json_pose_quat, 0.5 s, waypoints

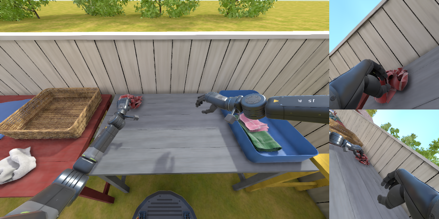R 500 -190 982, 33 27 -91, 69 58 43, 27, tips 15 26 124, 21 68 125, 4 67 125, -12 68 121, -28 70 110. L 678 253 842, 70 1 -71, -71 -5 -70, 17, tips 15 -31 124, 21 -63 125, 4 -63 126, -12 -64 122, -28 -66 109. Base. Head 0 43. Camera 96 0 1383, 70 0 -71, 0 -100 0
{"right": {"position": [0.500, -0.190, 0.982], "rotation": [0.093, 0.412, 0.885, 0.197], "gripper": 0.027, "thumb": [0.015, 0.026, 0.124], "index": [0.021, 0.068, 0.125], "middle": [0.004, 0.067, 0.125], "ring": [-0.012, 0.068, 0.121], "little": [-0.028, 0.070, 0.110]}, "left": {"position": [0.678, 0.253, 0.842], "rotation": [0.266, -0.670, 0.637, -0.272], "gripper": 0.017, "thumb": [0.015, -0.031, 0.124], "index": [0.021, -0.063, 0.125], "middle": [0.004, -0.063, 0.126], "ring": [-0.012, -0.064, 0.122], "little": [-0.028, -0.066, 0.109]}, "base": [0.000, 0.000, 0.000], "head": [0.000, 0.750]}

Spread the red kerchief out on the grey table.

{"right": {"position": [0.500, -0.191, 0.982], "gripper": 0.026, "ring": [-0.012, 0.067, 0.121], "little": [-0.028, 0.069, 0.109]}, "left": {"position": [0.701, 0.243, 0.841], "rotation": [0.290, -0.684, 0.592, -0.312], "gripper": 0.018, "thumb": [0.015, -0.030, 0.125], "index": [0.021, -0.064, 0.125]}}
